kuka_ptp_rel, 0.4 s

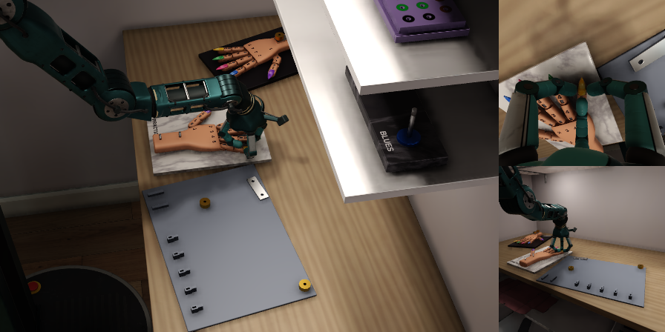R joints -11 26 58 22 -50 145, 559 123 27, -2 0 -100, -80 -60 2, 17, tips 0 -18 136, 15 9 137, -13 8 135. Torso joints 761. Base. Camera 336 -1238 1389, 12 69 -72, 99 -16 0

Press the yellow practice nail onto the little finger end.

PTP_REL {A1 -0.08, A2 -0.69, A3 2.05, A4 -0.45, A5 -1.23, A6 0.73}
GRIP(18.4)
